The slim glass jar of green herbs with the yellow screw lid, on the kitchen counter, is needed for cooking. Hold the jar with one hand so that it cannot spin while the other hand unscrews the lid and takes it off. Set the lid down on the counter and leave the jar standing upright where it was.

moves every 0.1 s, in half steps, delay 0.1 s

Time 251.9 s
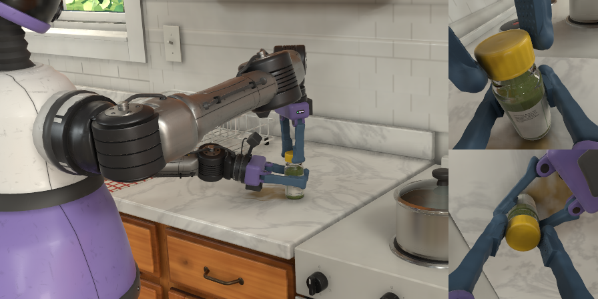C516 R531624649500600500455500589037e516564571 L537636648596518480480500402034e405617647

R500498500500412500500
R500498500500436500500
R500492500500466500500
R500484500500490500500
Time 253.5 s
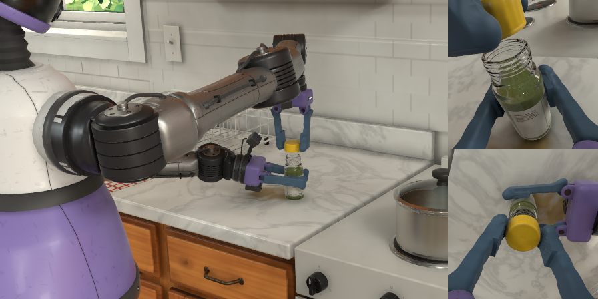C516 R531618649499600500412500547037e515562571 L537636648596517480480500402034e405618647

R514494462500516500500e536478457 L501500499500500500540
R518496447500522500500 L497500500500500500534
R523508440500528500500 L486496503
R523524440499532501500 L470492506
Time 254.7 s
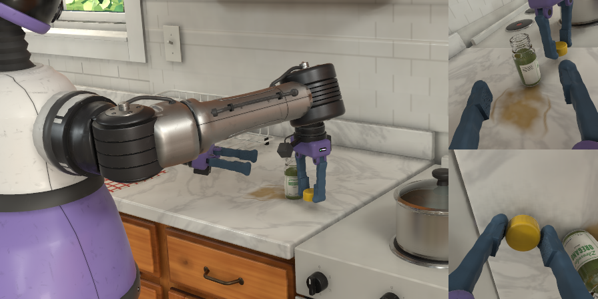C516 R538641629500600500453500588037e532567551 L507626655596518480480500402081e375608667

R500526500500510500500 L484488501
R500514500501506499500
R500506500
R500502500500502500500 L500500500
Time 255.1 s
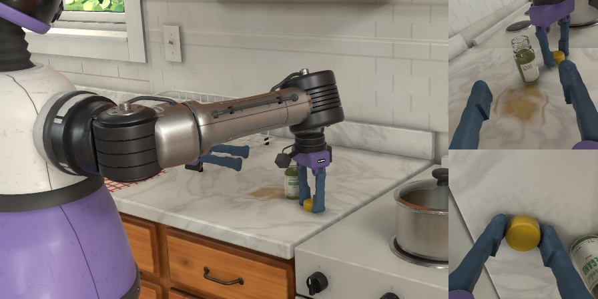C516 R538646629500600500458500591037e532570552 L503624655596517480480500402081e371606669

hold
hold
R500500500500500500525
hold
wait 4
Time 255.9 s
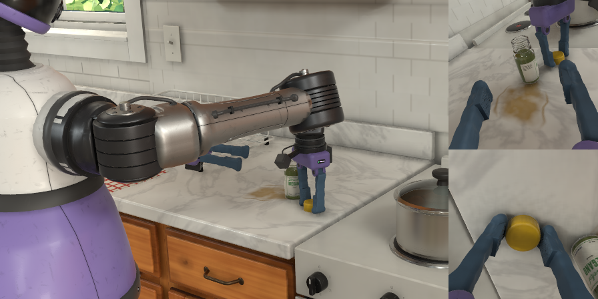C516 R538646629500600500459500591037e531570552 L503624655596517480480500402081e371606669

hold
hold
R500496500
R500482500
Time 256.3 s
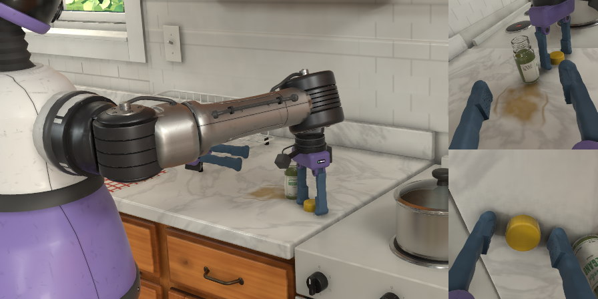C516 R538646629500600500459500591063e531570552 L503624655596517480480500402081e371606669

R499462499
R499436496
R499418490
R499410482e508450476
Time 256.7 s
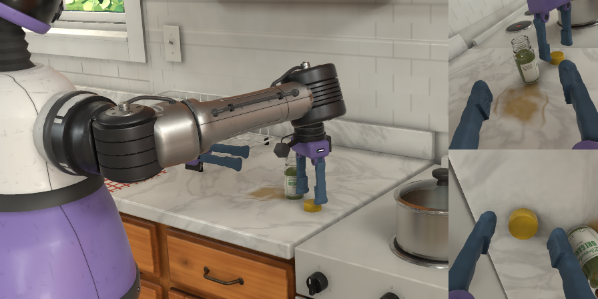C516 R538638629500600500459500591063e532565550 L504624655596517480480500402081e371606669

R498414474e508448470
R496430473
R495452474
R499476484
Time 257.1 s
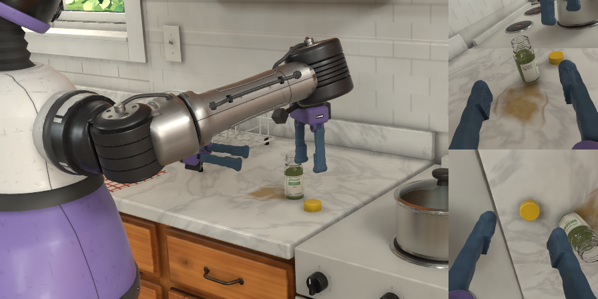C516 R538619624500600501459500591063e534555544 L503624655596517480480500402081e371606669

hold
hold
hold
hold
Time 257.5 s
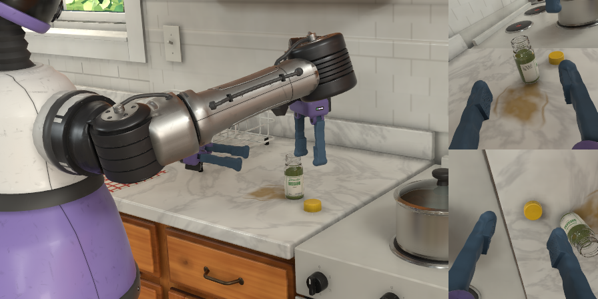C516 R537616622500600500459500591063e535553542 L504624655596517480480500402081e371606669

hold
R500500500
hold
hold
